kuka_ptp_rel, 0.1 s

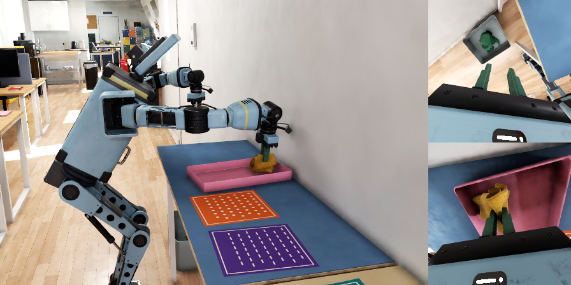R joints 123 41 -89 55 101 -92 5, 640 -370 68, -6 19 -98, 14 -97 -19, 13. L joints 136 61 -92 114 100 -96 9, 465 299 137, 0 0 -100, -70 -71 0, 36. Torso joints 329. Base. Camera 104 -1976 589, 19 95 -26, 98 -20 -1

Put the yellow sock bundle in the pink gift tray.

R: PTP_REL {A1 -1.11, A2 -0.79, A3 0.95, A4 -4.64, A5 1.41, A6 -0.64, A7 -3.87}
R: GRIP(8.2)
